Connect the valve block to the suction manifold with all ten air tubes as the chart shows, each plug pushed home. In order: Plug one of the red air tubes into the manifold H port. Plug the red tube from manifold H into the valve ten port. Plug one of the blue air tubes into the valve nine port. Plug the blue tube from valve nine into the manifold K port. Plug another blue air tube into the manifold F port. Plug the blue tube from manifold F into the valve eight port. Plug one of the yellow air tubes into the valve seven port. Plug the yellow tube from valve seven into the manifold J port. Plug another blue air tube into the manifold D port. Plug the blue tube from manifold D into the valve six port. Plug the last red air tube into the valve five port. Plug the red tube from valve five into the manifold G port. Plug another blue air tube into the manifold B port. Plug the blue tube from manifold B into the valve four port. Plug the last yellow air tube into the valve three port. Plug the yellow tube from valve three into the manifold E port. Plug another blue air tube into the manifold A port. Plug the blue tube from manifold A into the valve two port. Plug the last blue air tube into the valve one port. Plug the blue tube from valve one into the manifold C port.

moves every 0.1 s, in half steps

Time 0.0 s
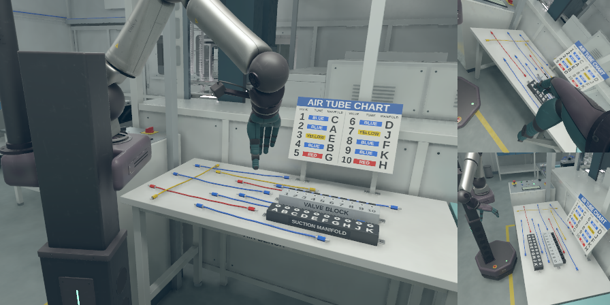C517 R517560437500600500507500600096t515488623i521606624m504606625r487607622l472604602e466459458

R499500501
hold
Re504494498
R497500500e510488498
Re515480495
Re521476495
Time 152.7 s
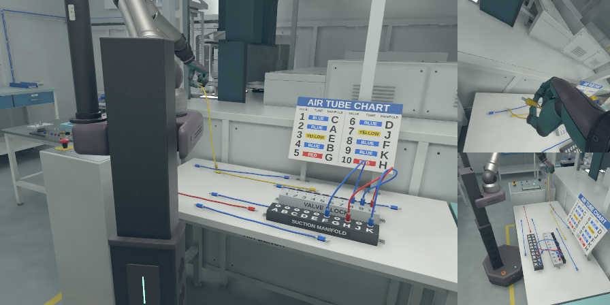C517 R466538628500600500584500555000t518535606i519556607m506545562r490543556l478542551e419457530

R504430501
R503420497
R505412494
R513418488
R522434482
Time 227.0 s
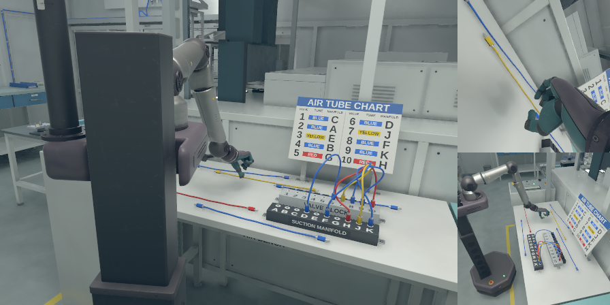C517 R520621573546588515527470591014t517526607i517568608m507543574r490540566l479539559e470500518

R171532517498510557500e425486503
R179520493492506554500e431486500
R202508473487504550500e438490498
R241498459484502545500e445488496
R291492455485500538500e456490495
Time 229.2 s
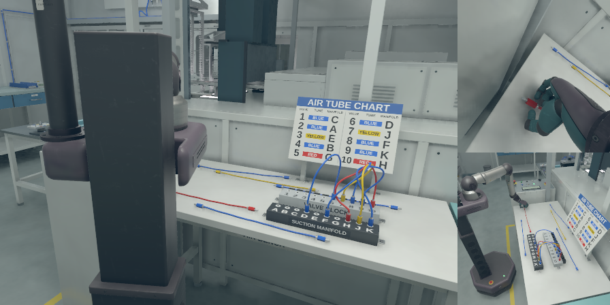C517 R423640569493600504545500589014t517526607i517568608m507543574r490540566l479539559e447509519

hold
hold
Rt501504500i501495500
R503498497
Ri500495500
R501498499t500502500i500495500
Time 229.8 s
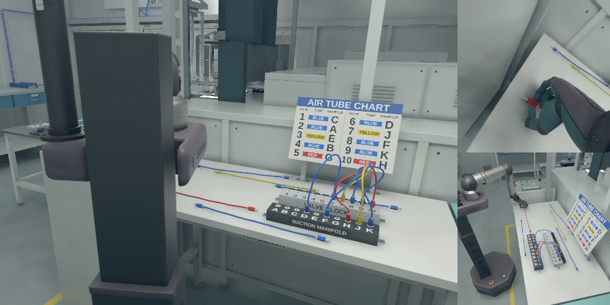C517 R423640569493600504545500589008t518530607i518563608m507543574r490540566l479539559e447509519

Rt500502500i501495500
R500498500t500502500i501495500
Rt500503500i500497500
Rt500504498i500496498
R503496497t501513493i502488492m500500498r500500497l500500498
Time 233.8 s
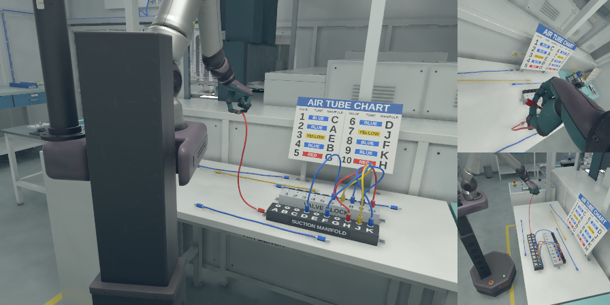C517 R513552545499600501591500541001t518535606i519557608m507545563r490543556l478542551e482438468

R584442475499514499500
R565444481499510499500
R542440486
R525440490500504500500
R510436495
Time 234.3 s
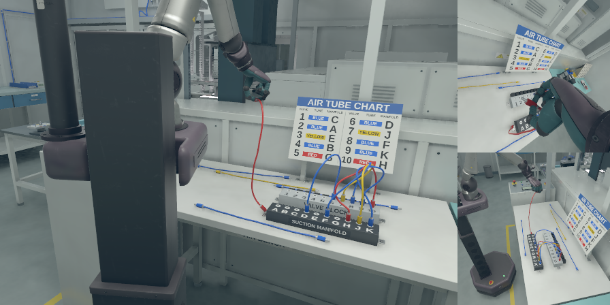C517 R526540541500600500594500535001t518535606i519557608m507545563r490543556l478542551e483435460

R503438500
R493444507
R488452516
R483468525
R479480532
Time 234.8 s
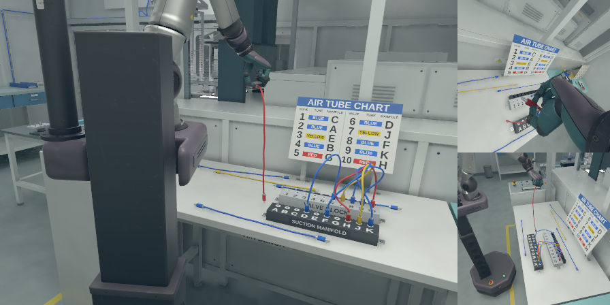C517 R525529543500600500594500534001t518535606i519557608m507545563r490543556l478542551e480433456

R477492538
R475498540
R475500540
R475500537
R475500537
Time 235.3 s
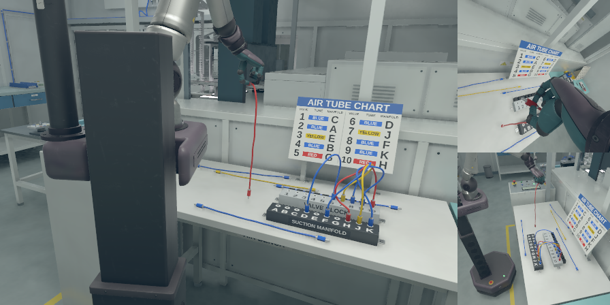C517 R520528552500600500594500534001t518535606i519557608m507545563r490543556l478542551e482435462

R478504537
R482520535499500499500
R490538532497500497500
R504564520493498496500
R522584509490498496500
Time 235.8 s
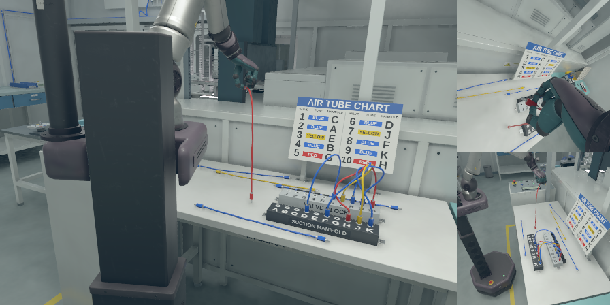C517 R517534560501600498594500534001t518535606i519557608m507545563r490543556l478542551e484440470

R545602489486498495500
R565610475480496493500
R584610463477496490500
R597604458472494489500
R606594453471494487500
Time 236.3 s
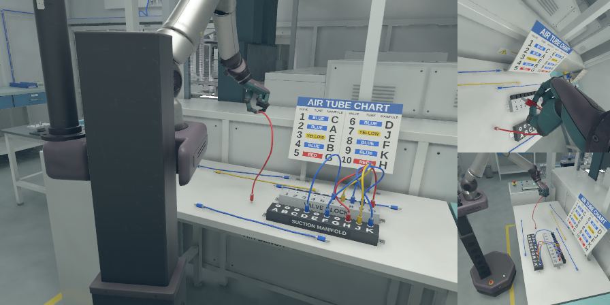C517 R531556555506598483593500537001t518535606i519557608m507545563r490543556l478542551e492450482

R612588450467494486500
R613584448465492485500
R616582448465492485500
R618580449465490482500
R618580449465490482500
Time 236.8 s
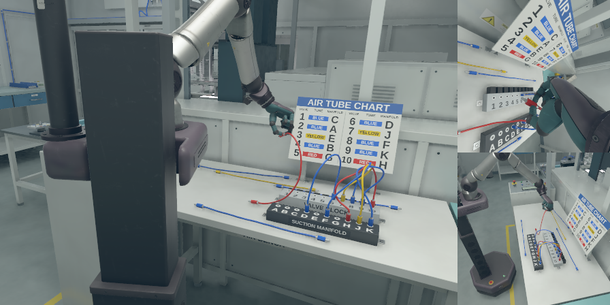C517 R554573545516591461591501541001t518535606i519557608m507545563r490543556l478542551e502465490

R616582448464488481500e532592542
R615584450465488479500
R611588454465488479500
R604594459468486479500
R596602462469486480500
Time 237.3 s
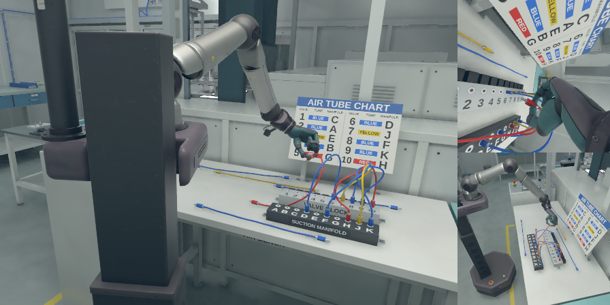C517 R582593533533572439587501549001t518535606i519557608m507545563r490543556l478542551e510487498

R583606467472486480500
R566604474476488484500
R550598480482488487500
R532582485490492491500
R519564490494494492500
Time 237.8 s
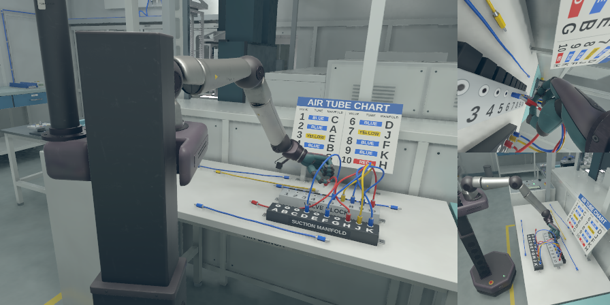C517 R597614527545557431583501556001t518535606i519557608m507545563r490543556l478542551e514515501

R508542497497496495500
R504526498
hold
hold
hold
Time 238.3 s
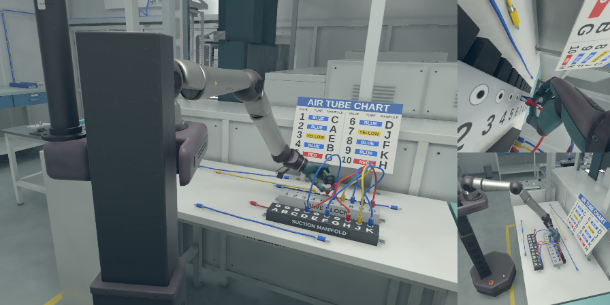C517 R598620526548554431582500557001t518535606i519557608m507545563r490543556l478542551e514523501

hold
hold
hold
R496498499
hold
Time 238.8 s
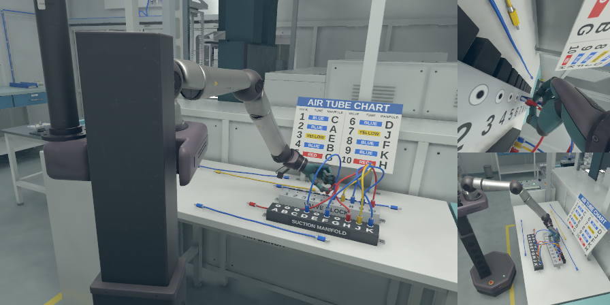C517 R598620526548555431582500557001t518535606i519557608m507545563r490543556l478542551e513522501

Rt502521487i505478482
hold
hold
hold
hold
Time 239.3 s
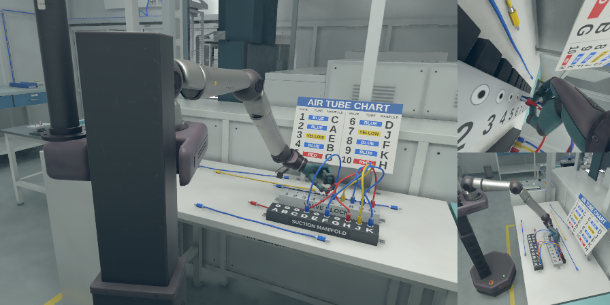C517 R598620526548555431582500557001t518535606i519557608m507545563r490543556l478542551e513522501

hold
R497502495
R497506492499500499500
R495510493
R496512496
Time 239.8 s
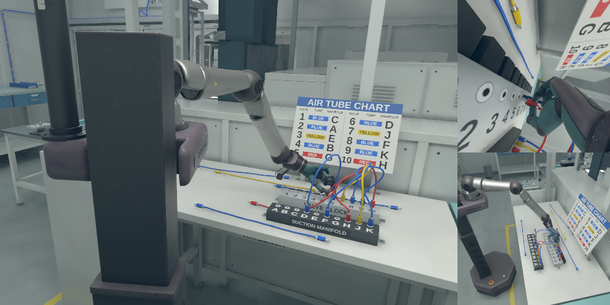C517 R598622526548554431582500557001t518535606i519557608m507545563r490543556l478542551e513523501

R497510500
R496510502
R495508503
hold
R493502505504500504500
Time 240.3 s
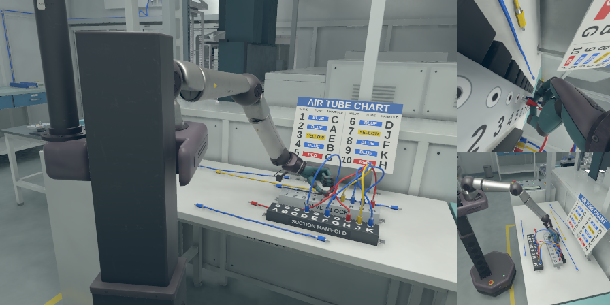C517 R597623526548554431582500557001t517535606i519557608m507545563r490543556l478542551e513526501

R489500506510500507500
R488500508515500510500
R486500509516500512500
R485500511518500513500
R482502514518500513500
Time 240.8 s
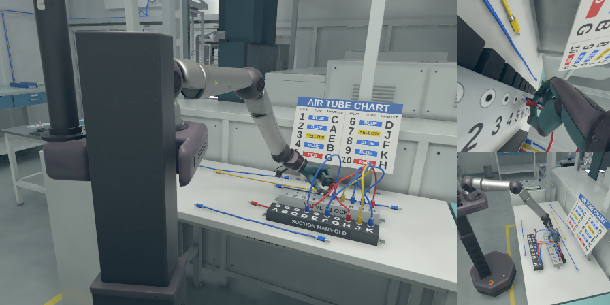C517 R596623528544563436582500557001t516535606i518557608m507545563r490543556l478542551e515520500

R484502515518500513500
R481504515515500510500
R485506511506500505500t506522485i506477480
R486508506496498499500
R489508503493498496500
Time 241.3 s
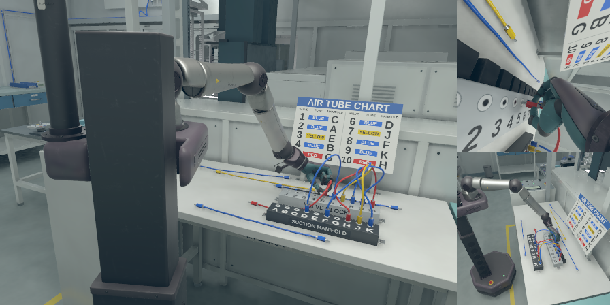C517 R595623529541568440583500556001t514535607i518557608m507545563r490543556l478542551e516518499

hold
hold
hold
hold
R488510505497500497500
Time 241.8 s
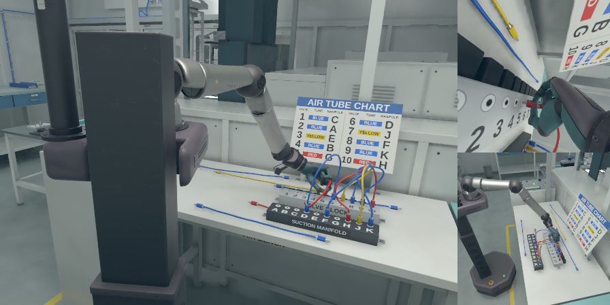C517 R595624529543566438582499557001t514535607i518557608m507545563r490543556l478542551e515519500

R488514505494500489500
R488516505489500482500
R490514505488500481500
R492516503494500486500
R493518502501500493500t508523484i506478481
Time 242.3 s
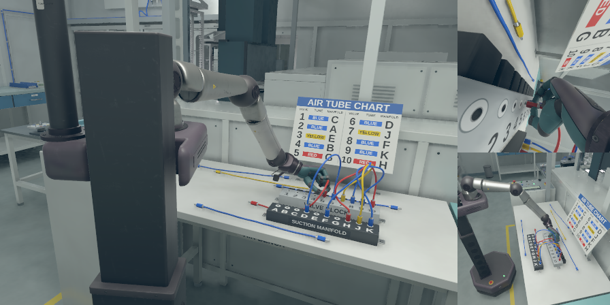C517 R595625530550556434582494557001t514534607i518557608m507545563r490543556l478542551e511527502

R494518500501500499500
R495518503496500502500
R493520505491500498500
R493516505488498492500
R490518502495498488500
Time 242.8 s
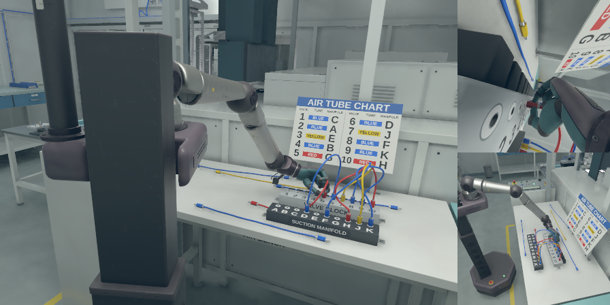C517 R595626530551552432582494557001t514534607i518557608m507545563r490543556l478542551e510532502

R490520499504498487500t506523483i505478483
R491520498512500492500
R493520496516500501500
R496518496509500505500
R496520499500500508500
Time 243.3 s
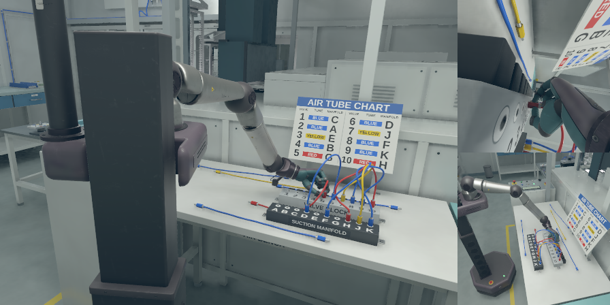C517 R595626530554554435581486557001t512535606i519557609m507545563r490543556l478542551e509532502

R496520499493500507500
hold
hold
hold
R499504499
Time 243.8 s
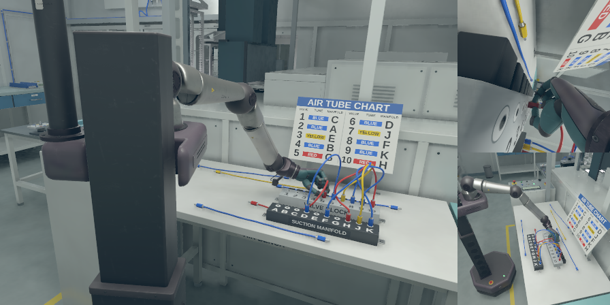C517 R595627530553553434582489557001t512535606i519557609m507545563r490543556l478542551e509533502

R496506499
R496504496
R496500496
R496498496501500501500
hold
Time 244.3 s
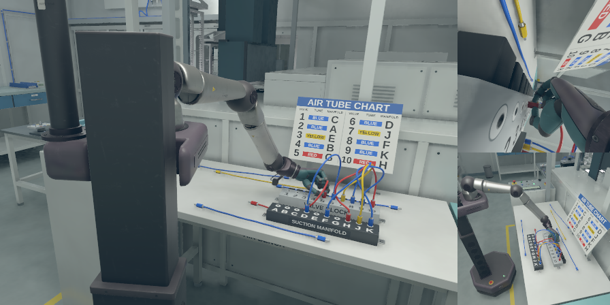C517 R595626530553553434582490557001t512535606i519557609m507545563r490543556l478542551e509531502

hold
hold
R494500497t506518489i503482488
R494502497t502506497i501493497
Rt500499500i500501500
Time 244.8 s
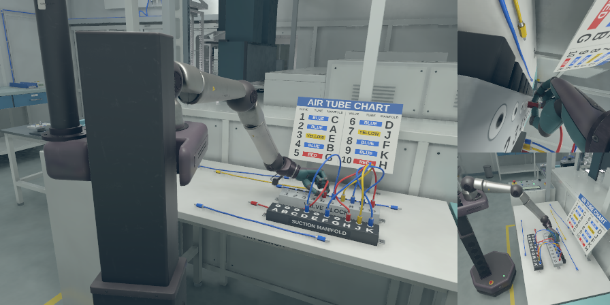C517 R594626530553553434582490557001t512535607i519558609m507545563r490543556l478542551e509531502

R496504499t500497500i500503500
Rt500494500i500505500
R499500499t502490500i498511499m500499505r500498504l501498502
R495494503t503494500m500500506r500499504l500499503
R489488509t504497500i499505499m499500506r500498507l501498506
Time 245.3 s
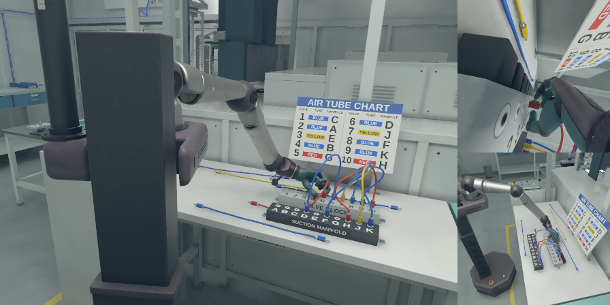C517 R594627530552554434582490557016t514526606i517569608m507545568r490541559l478540554e509531502

R478480518501500501500i500500499m499500505l500500504
R469470526504500501500i500498500m500499505r500500504l500500502
R452454530509498505500m500499504r500500502l500500502
R435438531516496509500r500500502
R415424526527490518500
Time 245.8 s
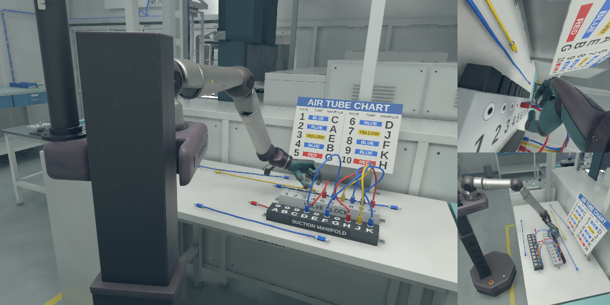C517 R585619536552560438581489558014t516526606i517568608m506544574r490541565l478540558e507520506

R399418517535484526500r500500502l501500501
R391418508542478537500t501500500
R389424498547472547500
R394436486547468555500l500499501
R402454477543466560500
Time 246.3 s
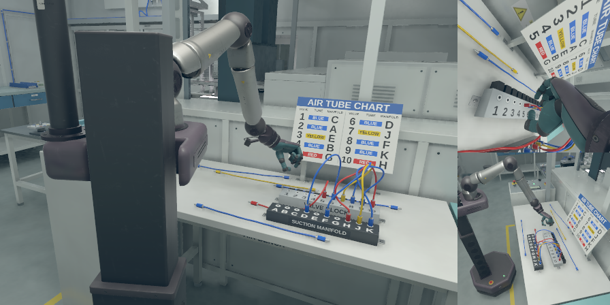C517 R562604539538588471571492570014t517526606i517568608m506544574r490541566l479539560e503483501

R415480467536466562500e582416381
R431504463530468556500
R456518466521476543500
R476522473514484529500
hold
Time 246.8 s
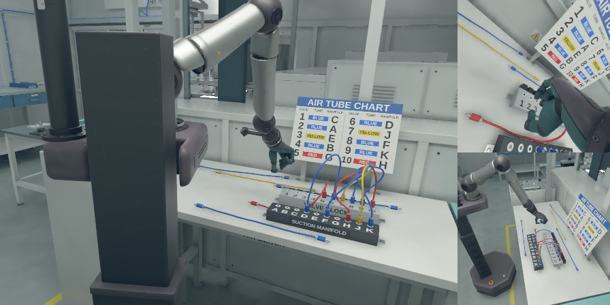C517 R549605534510599492558500581014t517526606i517568608m506544574r490541566l478539560e521473478

hold
hold
hold
hold
hold
R500500497
